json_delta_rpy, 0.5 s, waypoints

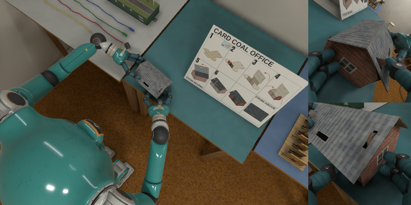R 483 -56 26, 69 62 -37, 66 -75 -3, 61, tips 0 -36 145, 12 45 146, -12 39 146. L 512 63 56, 15 -92 -36, -83 -31 45, 76, tips 0 49 145, 12 -47 146, -12 -40 147. Base. Camera 192 -262 1040, 23 17 -96, 62 -78 1

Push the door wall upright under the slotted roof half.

{"right": {"position": {"x": 2.7, "y": 4.3, "z": -1.1}, "rotation": {"roll": 0.7, "pitch": 0.3, "yaw": -1.0}, "grip": 0.37, "thumb": {"thumb_x": 0.0, "thumb_y": 3.0, "thumb_z": -0.2}, "index": {"index_x": 0.0, "index_y": -6.0, "index_z": -0.1}, "middle": {"middle_x": 0.0, "middle_y": -5.7, "middle_z": -1.0}}, "left": {"position": {"x": -1.2, "y": -2.3, "z": -11.5}, "rotation": {"roll": 0.8, "pitch": -2.9, "yaw": -1.5}, "grip": 0.49, "thumb": {"thumb_x": 0.0, "thumb_y": -8.7, "thumb_z": 0.3}, "index": {"index_x": 0.0, "index_y": 5.7, "index_z": 0.4}, "middle": {"middle_x": 0.0, "middle_y": 0.1, "middle_z": 0.1}}, "base": {"forward": 0.1, "left": 0.2, "turn_left": 0.0}}
